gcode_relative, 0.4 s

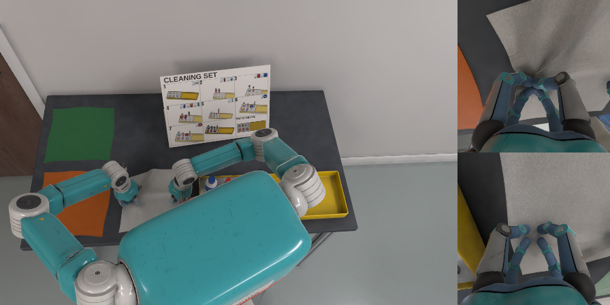R 327 -34 813, 5 13 -99, 92 38 10, 20, tips 0 -16 122, 16 0 122, 0 17 122, -16 0 122. L 398 118 813, -6 -12 -99, 37 -92 9, 0, tips 0 7 115, 9 0 116, 0 -7 115, -5 0 114. Base. Camera -194 159 2167, 39 -29 -87, -48 -87 8

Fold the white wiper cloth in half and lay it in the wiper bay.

T1 G91 G1 X-1.2 Y-2.8 Z-0.2 A0.0 B0.0 C0.0 S2.7
T1 M100 (thumb) 0.0 12.9 -5.7
T1 M100 (index) -17.5 0.0 -7.8
T1 M100 (middle) 0.0 -17.5 -8.1
T1 M100 (ring) 17.6 0.0 -8.1
T2 G91 G1 X1.7 Y2.9 Z-0.8
T2 M100 (thumb) 0.0 -1.9 0.1
T2 M100 (index) -1.5 0.0 -0.9
T2 M100 (middle) 0.0 1.7 -0.6
T2 M100 (ring) 1.9 0.0 -0.6
